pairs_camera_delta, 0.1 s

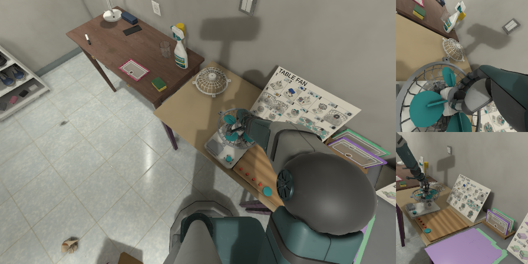R 205 -37 787, 11 40 91, 2 -91 40, 35, tips 19 23 124, 22 71 125, 4 74 125. Base. Head 90 65. Camera 884, 0 -42 -91

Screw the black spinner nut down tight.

position x=+2 y=+3 z=+4 rotation rx=+0.0 ry=+0.1 rz=-0.1 grip=+27 thumb thumb_x=-4 thumb_y=-18 thumb_z=+0 index index_x=+0 index_y=+17 index_z=+0 middle middle_x=+0 middle_y=+12 middle_z=+0 | base forward=+0 left=+0 turn_left=+0.0
